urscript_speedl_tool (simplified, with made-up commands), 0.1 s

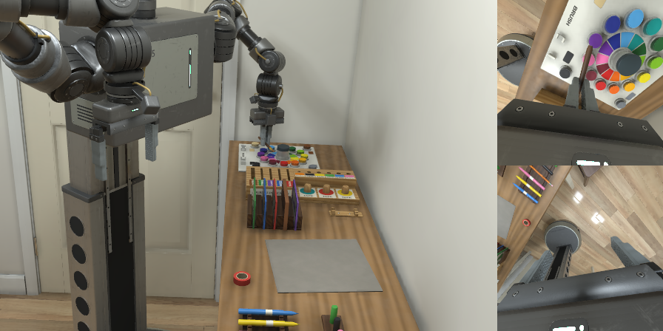R -198 427 990, 0 100 0, -59 0 -81, 110. L 97 737 1952, 0 100 0, 94 0 34, 7. Base. Camera 833, 2 39 92, 100 -5 0

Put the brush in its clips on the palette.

right: speedl(in_tool([0.000, 0.000, 0.000, 0.00, 0.00, 0.00]), a=5)
right: rq_move(0)
left: speedl(in_tool([0.207, -0.115, 0.002, 0.00, -0.02, 0.67]), a=5)
left: rq_move(254)
set_base([0.000, 0.000, 0.00])
